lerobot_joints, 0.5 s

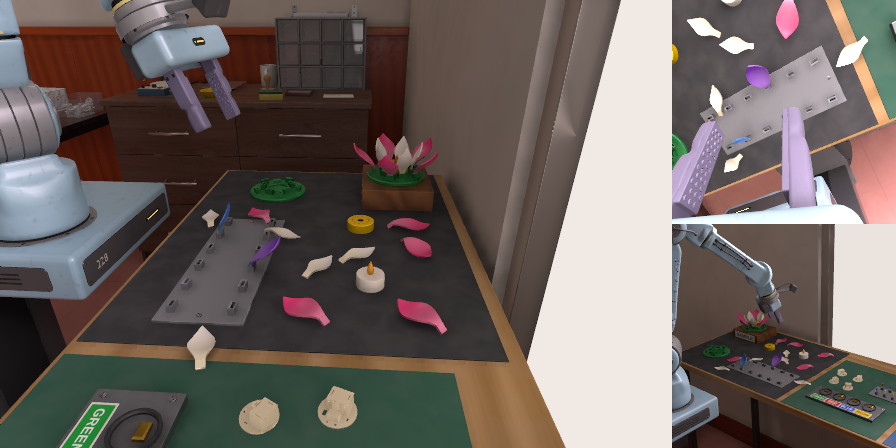R joints 39 4 12 126 4 32 152, 434 -173 227, 39 -8 -92, -29 -96 -4, 47. Torso joints 428. Camera 609 -618 324, -6 90 -44, 100 7 0
{"j1.pos": 39.1, "j2.pos": 3.6, "j3.pos": 11.7, "j4.pos": 126.1, "j5.pos": 3.8, "j6.pos": 32.5, "j7.pos": 151.8, "grip.pos": 65, "t1.pos": 428.0}

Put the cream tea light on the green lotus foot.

{"j1.pos": 57.8, "j2.pos": 20.2, "j3.pos": 37.2, "j4.pos": 126.8, "j5.pos": 37.8, "j6.pos": 4.4, "j7.pos": 118.3, "grip.pos": 61, "t1.pos": 427.9}
